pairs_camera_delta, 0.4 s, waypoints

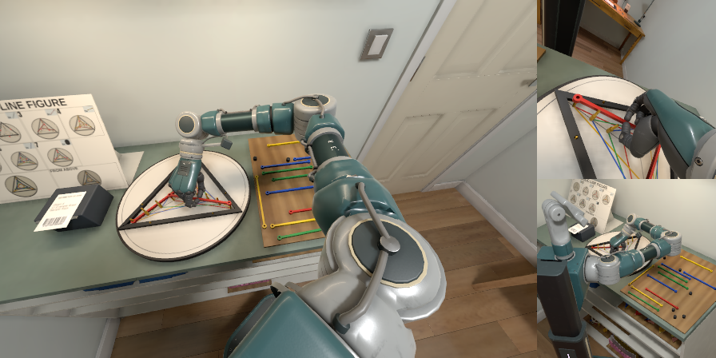R -218 68 555, -1 71 71, -25 68 -69, 0, tips 18 37 106, 19 54 108, 7 43 66, -10 40 59, -20 38 54. Base. Head -45 51. Camera 517, 0 -63 -78

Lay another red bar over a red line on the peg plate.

position x=+0 y=+3 z=+2 rotation rx=-0.1 ry=-0.3 rz=-0.4 thumb thumb_x=+2 thumb_y=+17 thumb_z=-11 index index_x=+3 index_y=-16 index_z=-12 middle middle_x=+0 middle_y=+0 middle_z=+1 ring ring_x=+0 ring_y=+0 ring_z=+0 little little_x=+1 little_y=+0 little_z=+0 | base forward=+0 left=+0 turn_left=+0.0 | head pan=+0.1 tilt=+0.0
